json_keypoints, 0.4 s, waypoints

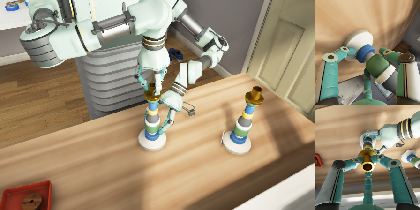R 473 -2 263, 0 0 -100, 64 76 -1, 23, tips 0 -19 147, 19 6 146, -14 12 145. L 468 18 62, 28 -69 -67, 93 1 38, 66, tips 0 40 146, 36 -20 147, -36 -21 147. Camera 991 -264 724, -65 35 -68, 46 89 2
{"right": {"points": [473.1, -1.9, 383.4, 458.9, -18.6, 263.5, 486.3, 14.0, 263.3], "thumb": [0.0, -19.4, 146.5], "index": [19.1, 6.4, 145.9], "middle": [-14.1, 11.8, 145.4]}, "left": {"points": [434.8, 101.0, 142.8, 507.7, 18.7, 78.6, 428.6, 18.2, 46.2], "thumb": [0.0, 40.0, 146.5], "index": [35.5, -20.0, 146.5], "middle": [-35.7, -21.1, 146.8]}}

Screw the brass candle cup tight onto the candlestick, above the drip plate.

{"right": {"points": [474.6, -0.3, 383.5, 460.2, -17.1, 263.5, 488.7, 16.2, 263.5], "thumb": [0.0, -21.3, 146.7], "index": [20.6, 6.7, 146.1], "middle": [-15.2, 12.7, 145.5]}, "left": {"points": [427.4, 120.6, 144.5, 522.8, 38.3, 88.9, 397.4, 37.1, 39.3], "thumb": [0.0, 53.0, 146.5], "index": [76.6, -44.2, 140.0], "middle": [-47.9, -26.7, 146.8]}}
